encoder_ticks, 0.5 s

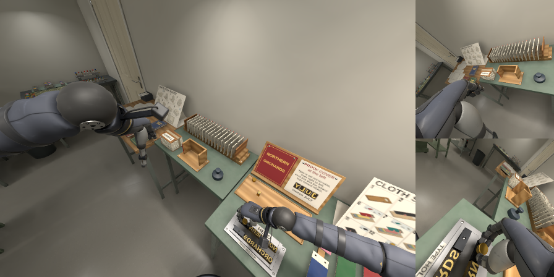R joints 5 59 -50 116 32 -36 14, 360 -204 909, -1 0 -100, 75 67 0, 18, tips 14 30 124, 23 62 125, 6 63 125, -10 43 56, -22 42 51. L joints 98 48 -74 129 72 -97 77, 457 143 1320, 0 0 -100, -100 0 0, 96, tips 15 12 123, 21 -106 124, 4 -106 125, -13 -107 122, -28 -104 102. Torso joints 896. Base. Camera 134 -9 1617, 76 -7 -65, -10 -100 0
2104,2718,1480,3370,2410,1641,2207,18,14,30,124,23,62,125,6,63,125,-10,43,56,-22,42,51,3168,2589,1205,3511,2863,943,2927,96,15,12,123,21,-106,124,4,-106,125,-13,-107,122,-28,-104,102,896,0,0,2048

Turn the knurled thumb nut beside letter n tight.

1872,2365,1721,3423,1867,1227,2724,3,16,43,120,23,59,124,6,56,123,-10,44,55,-21,41,51,3167,2588,1204,3509,2861,944,2926,96,15,12,123,21,-106,124,4,-106,125,-13,-107,122,-28,-104,102,896,0,0,2048
